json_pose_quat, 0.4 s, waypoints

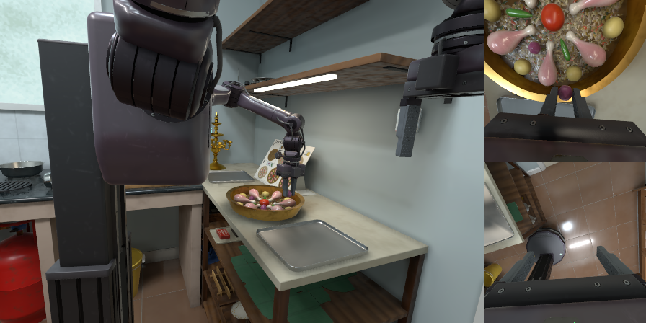R 421 -291 373, 0 0 -100, 0 -100 0, 110. L 479 357 109, 0 -1 -100, 96 26 0, 25. Base. Camera 120 -542 410, 17 97 -19, 99 -16 5
{"right": {"position": [0.421, -0.291, 0.373], "rotation": [0.000, -1.000, 0.000, 0.001], "gripper": 0.110}, "left": {"position": [0.479, 0.357, 0.109], "rotation": [0.002, 0.607, 0.795, -0.003], "gripper": 0.025}, "base": [0.000, 0.000, 0.000]}

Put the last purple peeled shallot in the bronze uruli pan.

{"right": {"position": [0.421, -0.291, 0.374]}, "left": {"position": [0.479, 0.454, 0.100], "rotation": [0.001, 0.607, 0.795, -0.001], "gripper": 0.024}}
